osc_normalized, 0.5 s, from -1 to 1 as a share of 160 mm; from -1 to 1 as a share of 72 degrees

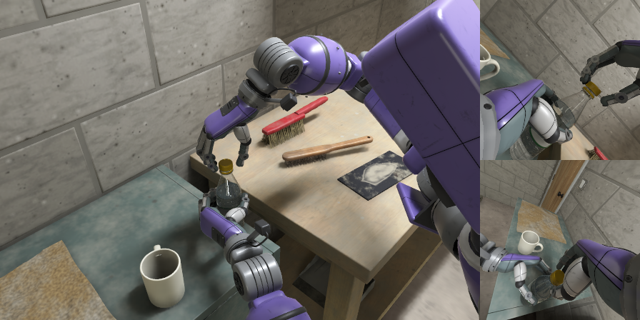R 484 -272 1103, 1 0 -100, 96 26 1, 37, tips 15 21 125, 21 73 125, 4 73 125, -12 73 122. L 486 -277 1009, -17 -98 -11, -98 17 -4, 44, tips 16 -14 124, 21 -73 125, 4 -73 125, -13 -74 121. Camera 395 368 1585, 8 -80 -59, -100 -7 -4

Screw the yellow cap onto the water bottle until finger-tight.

[0.004, 0.007, -0.003, 0.001, 0.001, 0.003, 0.41, 0.002, 0.039, -0.001, 0.000, -0.031, 0.000, 0.000, -0.032, 0.000, 0.000, -0.028, 0.000, 0.000, 0.000, 0.000, 0.000, 0.000, 0.000, 0.40, 0.000, 0.000, 0.000, 0.000, 0.000, 0.000, 0.000, 0.000, 0.000, 0.000, 0.000, 0.000]
